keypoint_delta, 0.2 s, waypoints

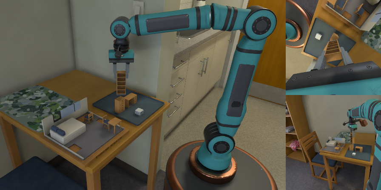R -80 443 1000, 0 100 1, -99 0 -16, 43. Camera 1395, 2 48 88, 100 -5 0

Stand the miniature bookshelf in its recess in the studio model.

R462508445490499478510499519
